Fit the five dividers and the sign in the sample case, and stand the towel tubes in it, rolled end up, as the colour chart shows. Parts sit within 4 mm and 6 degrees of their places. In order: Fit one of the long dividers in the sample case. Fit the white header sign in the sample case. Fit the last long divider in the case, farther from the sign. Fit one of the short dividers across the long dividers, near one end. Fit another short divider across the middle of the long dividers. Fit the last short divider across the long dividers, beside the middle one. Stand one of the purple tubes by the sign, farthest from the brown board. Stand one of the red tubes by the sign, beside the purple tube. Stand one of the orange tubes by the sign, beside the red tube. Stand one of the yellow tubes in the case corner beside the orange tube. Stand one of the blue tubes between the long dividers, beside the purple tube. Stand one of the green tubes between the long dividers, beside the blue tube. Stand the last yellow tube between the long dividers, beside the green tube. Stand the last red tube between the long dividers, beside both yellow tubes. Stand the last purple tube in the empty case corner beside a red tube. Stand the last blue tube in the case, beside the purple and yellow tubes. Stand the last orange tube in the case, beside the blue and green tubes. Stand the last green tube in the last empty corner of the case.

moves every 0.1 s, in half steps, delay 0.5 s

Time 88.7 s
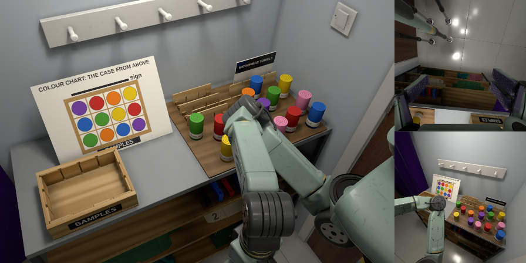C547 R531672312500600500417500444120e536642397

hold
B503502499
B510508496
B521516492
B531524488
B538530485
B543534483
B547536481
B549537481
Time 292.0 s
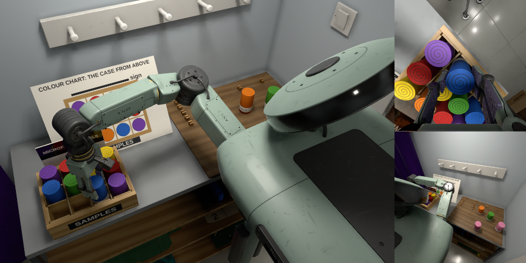C547 R431700383502600499471500404050e499651440

R500500500
hold
hold
hold
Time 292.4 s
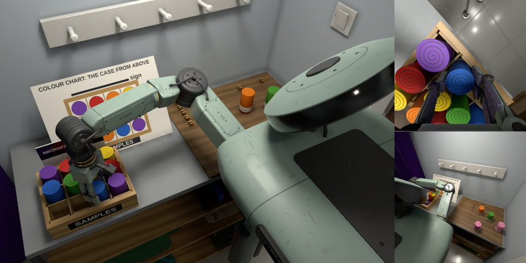C547 R431705382502600499471500404050e499654441

R500500500500500500514
hold
hold
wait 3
R500496500
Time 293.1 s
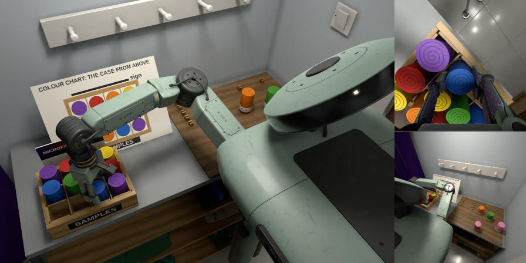C547 R431705382502600499471500404051e499654441

R500488500
R500474500
R500460500
R507450505500502500500
R521442514500506500500
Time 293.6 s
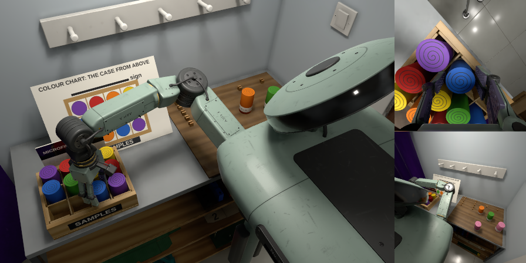C547 R431705382502600499471500404064e499654441

R542442532501512499500
R568454557501520499500
R590468578500524500500
R598482587500528500500
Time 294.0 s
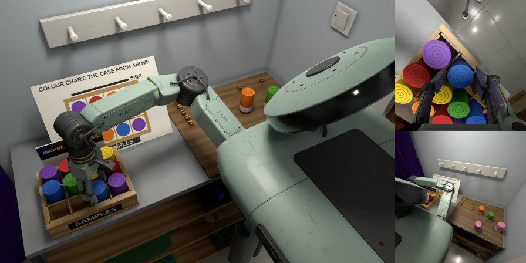C547 R431700383502600499471500404064e499651440

R600490590501532499500e625496546
R602496591501536499500e631500538
R602500591501538499500e632510529
R602504591500540497500e631516519
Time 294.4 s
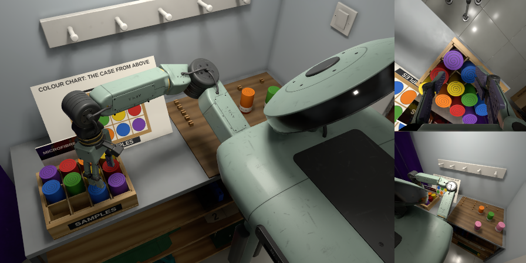C547 R440688390502600500462500408064e509646444

R599506591500540497500e628520508
R601508594500542497500e630522498
R600508593501542499500e624524488
R599508591501542499500e617526480
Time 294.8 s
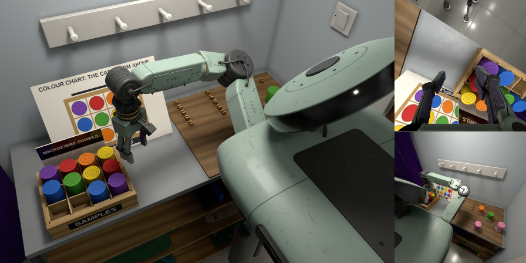C547 R461685409500600500441500419064e537645454

R599510591501542499500e611522470
R599510591500542497500e612498450
R599510591500542500500e599494443
R601508594501542499500e586508449
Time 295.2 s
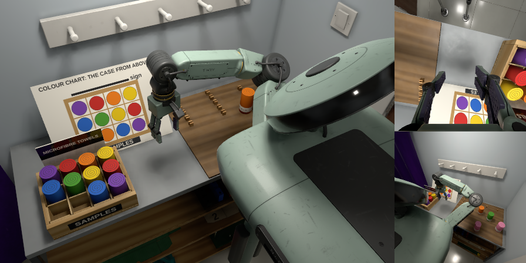C547 R484686429500600500420500440064e566650457

R599510591501538499500e569514457
R597510590501538499500e559490446
R599510591501538499500e551486449
R599508591501534499500e539502465
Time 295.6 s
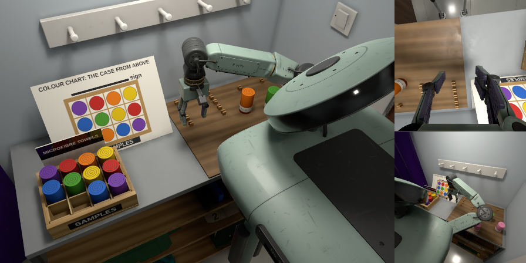C547 R505688449500600500405500468064e591654450

R597510593500532500500e528512477
R596510591501530499500
R583508576501526499500
R555506552501520499500
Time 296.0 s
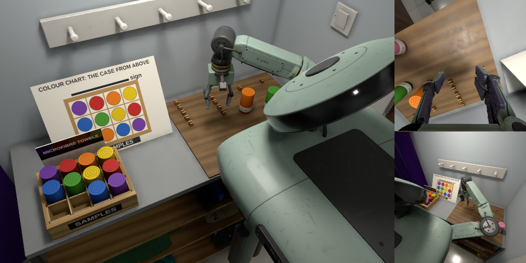C547 R527690469500600499400500499064e608654438

R534506531503514500500
R513504515
R504500504501502499500
R499500501
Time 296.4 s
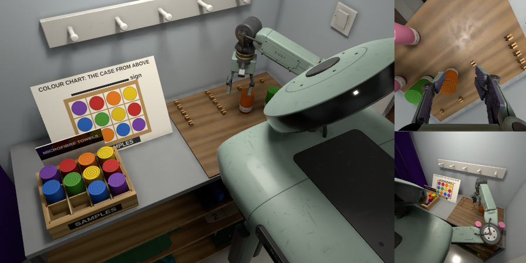C547 R549692489500600499403500523064e614656433

hold
hold
hold
hold
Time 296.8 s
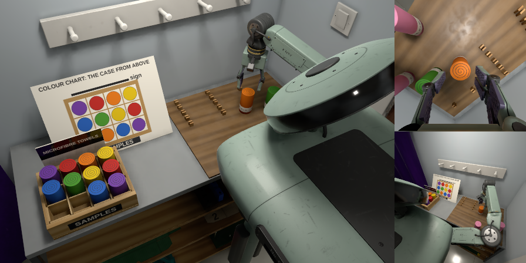C547 R557693496499600500406499534064e616657432

R499510499
R497522500
R499532501
R500534500
R500536500
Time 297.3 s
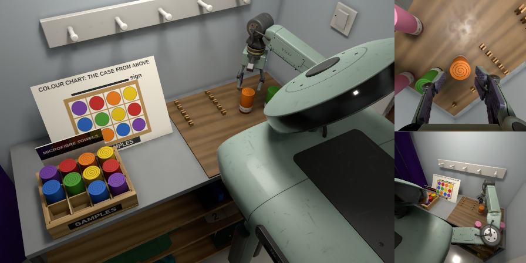C547 R557693497500600500406500534064e615657432

R500534500
R500528500
R500524500
R500514500
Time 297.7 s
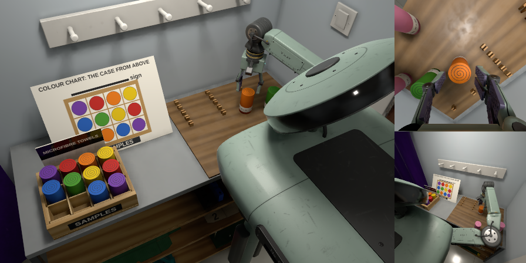C547 R557698497500600500406500534064e616659432

hold
hold
R500500500500500500480
hold
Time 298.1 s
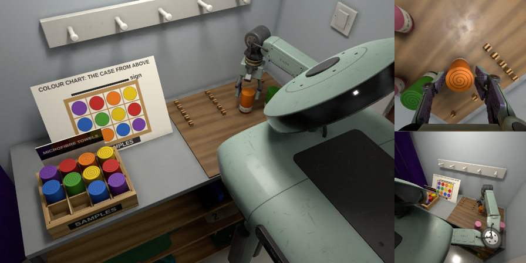C547 R557705497500600500406500534064e617663432

hold
hold
hold
hold
R500498500
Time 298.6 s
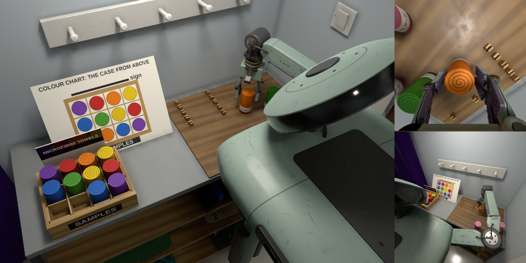C547 R557706497500600500406500534062e618663432

R500486500500500500492
R500470500
R500452500
R494440497
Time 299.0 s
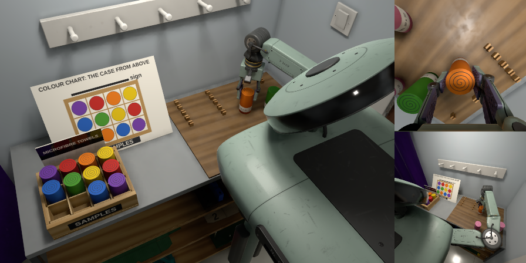C547 R557706497500600500406500534050e618663432

R474440477500494500500
R450446456500488500500
R428456438500482500500
R414464426500478500500
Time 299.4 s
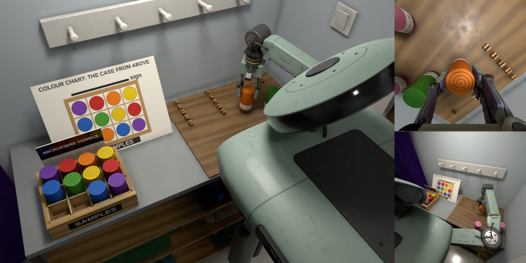C547 R557702497500600500406500534050e617662432

R406470417499474499500e471468513
R402474416497472500500e464470519
R398478414499470501500e455474525
R395482411499466501500e448476529
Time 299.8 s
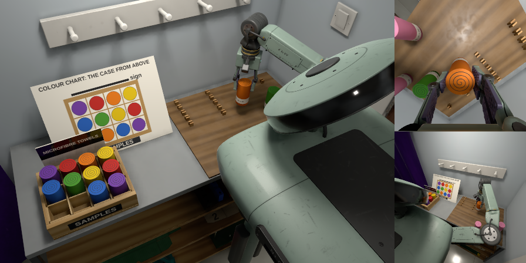C547 R549689490500600501404500528050e614656432

R400484413499466501500e440476532
R398486411499464501500e432476535
R397488410499462501500e420474534
R395490411499462501500e406492545
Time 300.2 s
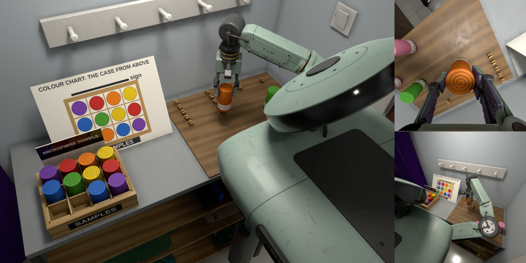C547 R528683472501600501400501508050e608649435

R397490413499462501500e391504550
R395490411499462501500
R400490413499462501500e375504532
R397492410499460501500e364510526
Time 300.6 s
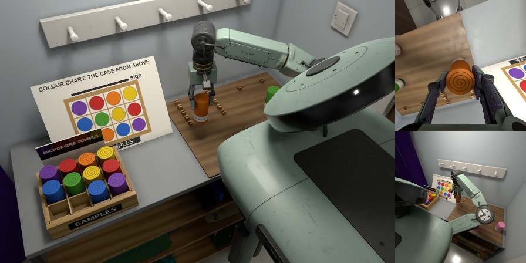C547 R506680453501600501402501482050e595643442

R397494413499462501500
R397492413499462501500
R398492411500462503500e363506486
R400494413500464503500e362514476
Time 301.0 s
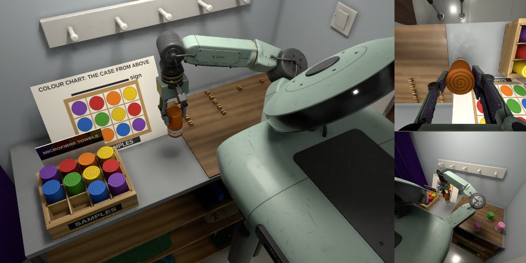C547 R484677434501600501411501455050e572641451

R398496414500466503500e372506460
R397496413500466500500
R397498413500468500500
R401502417500472503500
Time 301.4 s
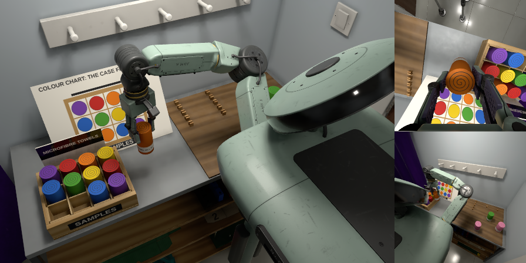C547 R461675414501600500428501430050e542640452

R410504425500474506500
R420506432500476503500
R440512452500480503500
R462516470500484503500
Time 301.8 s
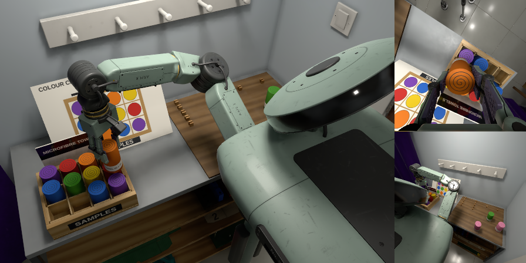C547 R439674394502600500449501414050e513642444

R482510489
hold
hold
hold
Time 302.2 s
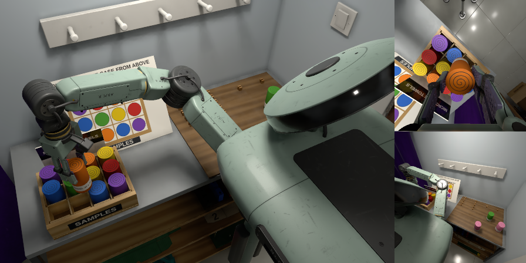C547 R421675378501600500466501406050e493643428

hold
hold
hold
R500514500499500499500
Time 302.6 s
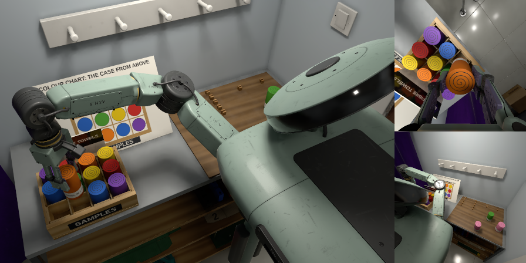C547 R418677376500600500471500404050e488645424

R499530501
R499548501499500499500
R500560500
R500554500499500499500
R501542501
R500544500
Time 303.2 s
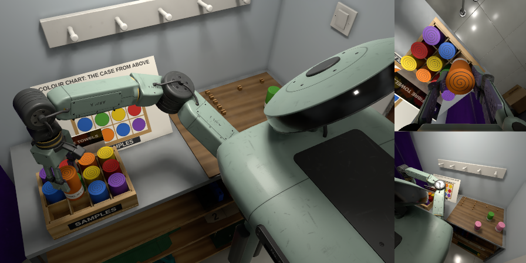C547 R418679376501600500471500404050e488645425

R500550500
R500552500
R500550500
R500536500
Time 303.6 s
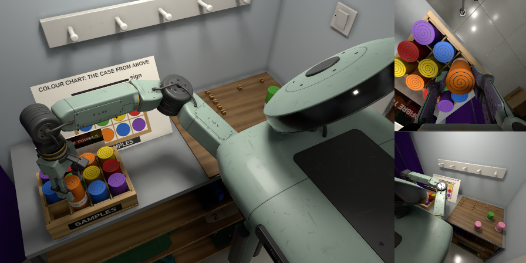C547 R417691376502600499471500404050e487651428

R500520500
hold
hold
R500502500500500500514
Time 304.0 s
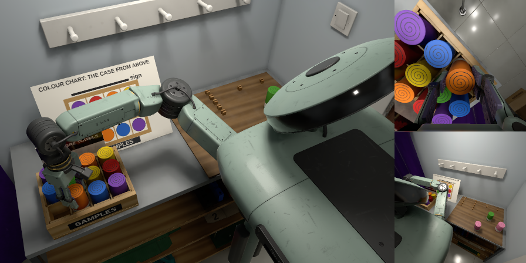C547 R418702376502600499471500404050e487656430

hold
hold
hold
hold
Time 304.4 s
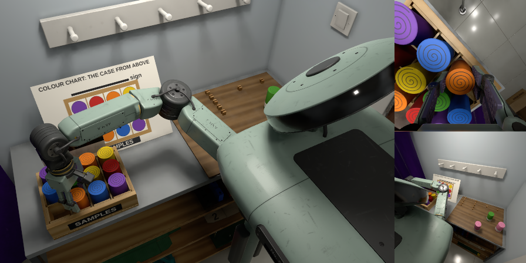C547 R418706376502600499471500404050e487658432

hold
R500498500
R500488500
R500476500
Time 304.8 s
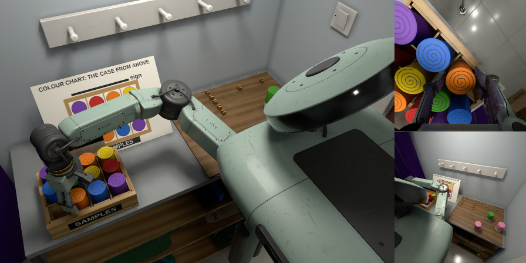C547 R418706376502600499471500404064e487658432

R500462500
R501452501
R514446506500502500500
R528450516500508500500e528466510
R551456535500514500500
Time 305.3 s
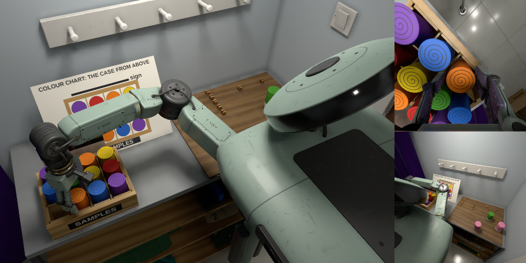C547 R418704376502600499471500404064e487658431

R573466550500516500500
R590476564501520499500
R601484573501524499500
R605490577500526500500
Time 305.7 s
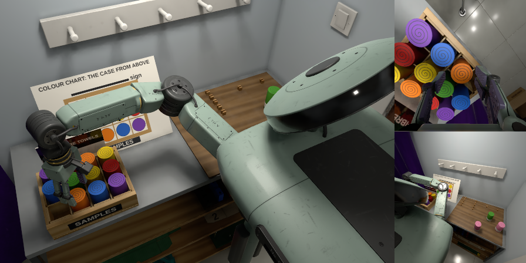C547 R420694377501600499469499405064e488653430

R608494580499526499500
R608498580500528497500
R609500582500530497500
R611502583500532497500e633512531
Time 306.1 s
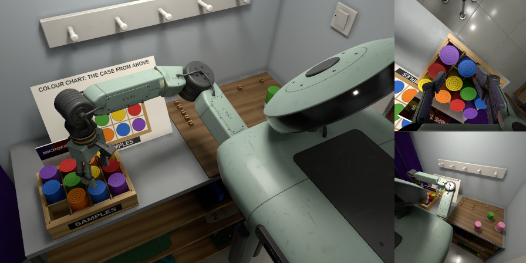C547 R436687389501600500456500410064e503648440

R606504582500532497500e632514518
R609506582500534497500
R611506583500534497500
R606506582500532497500e640508476
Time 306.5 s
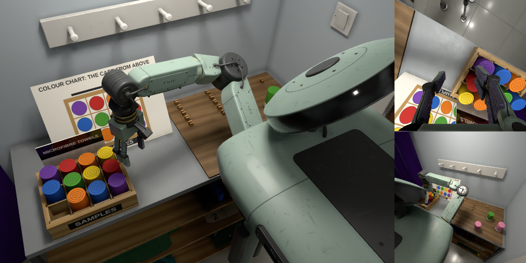C547 R460686406500600499439499421064e529648454

R608506583501534499500e644500459
R611506583501534499500e637490440
R608506583500534497500e624498437
R609508582500536497500e610502433
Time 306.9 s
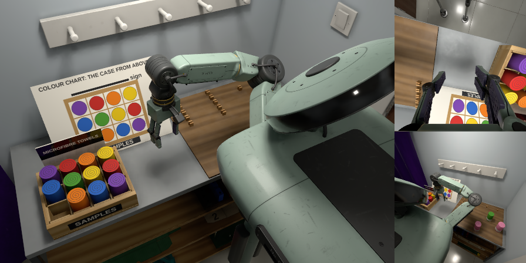C547 R483687424500600499421499438064e559652459

R609508582501534499500e596498427
R609506585501534499500e583502431
R608506583501532499500e565510441
R608508583501532499500e554494438
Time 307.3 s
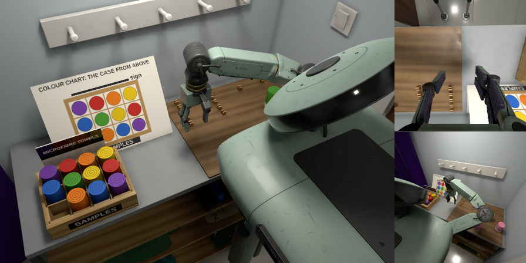C547 R507688442500600500408500460064e590654451

R608508583501532499500e545494443
R608506583501530499500e533506459
R606508582501528499500e524516476
R609508585501528499500e518516484
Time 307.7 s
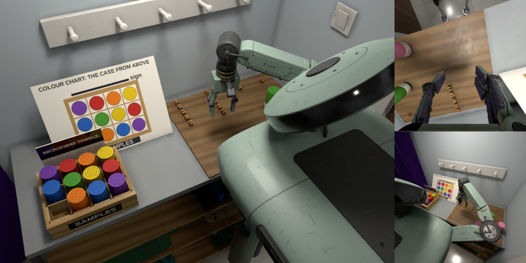C547 R531689460500600499401500485064e611654435

R605508583501526499500e512514492
R595508576501524499500e504508499
R583508565501522499500
R563506548501516499500
